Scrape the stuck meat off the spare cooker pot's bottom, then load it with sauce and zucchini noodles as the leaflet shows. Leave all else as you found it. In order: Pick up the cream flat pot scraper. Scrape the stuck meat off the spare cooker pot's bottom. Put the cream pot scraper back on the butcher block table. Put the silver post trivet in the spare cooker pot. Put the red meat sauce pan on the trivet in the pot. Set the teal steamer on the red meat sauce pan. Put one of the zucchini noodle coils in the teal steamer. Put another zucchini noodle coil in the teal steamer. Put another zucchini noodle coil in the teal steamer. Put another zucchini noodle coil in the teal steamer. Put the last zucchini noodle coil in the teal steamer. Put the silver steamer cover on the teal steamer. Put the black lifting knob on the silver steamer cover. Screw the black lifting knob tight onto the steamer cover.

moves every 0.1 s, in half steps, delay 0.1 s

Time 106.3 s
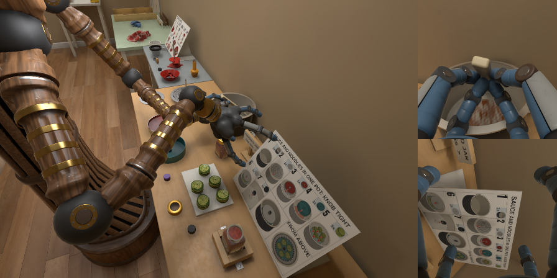C543 R543636397576564508556441442187t500396679i603500679m500603679r397500679e438608304 L527654482581502559544431443001t500518678i520491677m505497668r493505672e399641516

L420520464t500491496i488509495m495493505r500495501
L386518437t500492496i489509495
L380510429m494492505r500496501
L381496427t500494497i490509495m496495503r500498499
L382496428t500495497i492509496m497496502r500499499e457520471
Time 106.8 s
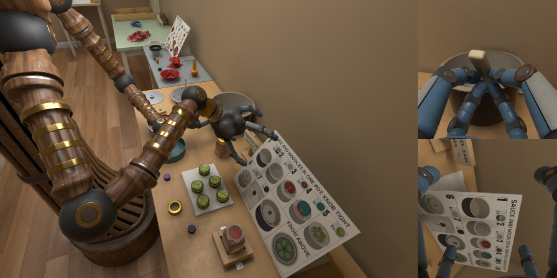C543 R544636398576564508556441442187t500396679i603500679m500603679r397500679e438608304 L505656470581501559543431442006t500517678i520491678m502490673r489501675e387648513

L385500431t500497499m498498502r500499500
L429500463501498498500t500506503i504501504m499493505r493500505
L512498523i505500504
L578498569
L600500586m500498501
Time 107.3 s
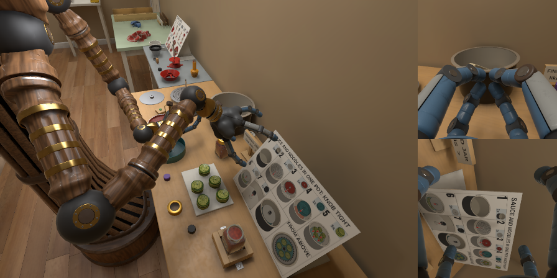C543 R544636398576564508556441442187t500396679i603500679m500603679r397500679e438608304 L495656466581500559543431441017t500519679i518500678m500482678r482500679e381650511

L600498586r499500500
L599496584
L599496584
L599498584
L565508566r492495503
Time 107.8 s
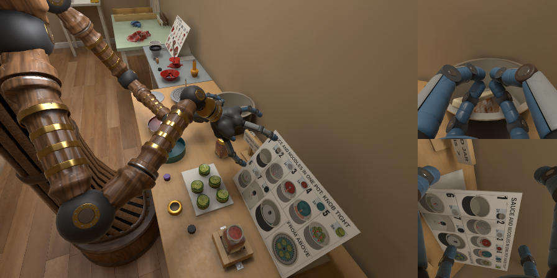C543 R543636397576564508556441442187t500396679i603500679m500603679r397500679e438608304 L521653486581501559543431442014t500520679i518500679m507486676r488508676e393643520

L492522519m495493503r491494504
L420524461m494493503r490493504
L390522435m493492503r490489504e443530480
L383514431m492492503r489487504e449524480
L385502431m496494502r493491502
